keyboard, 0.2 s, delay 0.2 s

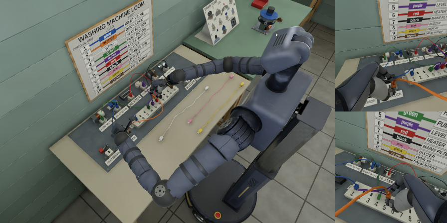R -53 1051 870, -24 93 -27, -76 -1 65, 5, tips 15 33 124, 16 60 125, 6 45 63, -11 42 56, -22 42 50. L -189 1051 630, 34 84 42, 83 -6 -56, 5, tips 11 -32 124, 16 -60 126, 7 -45 62, -10 -44 56, -22 -42 51. Base. Camera 1194, 2 81 58, 100 -3 0

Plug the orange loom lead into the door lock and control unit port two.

R> a25 f22 s17 k2 j2 x5 L> a17 f21 s1 i3 l2 x5 thumb 1 -2 0
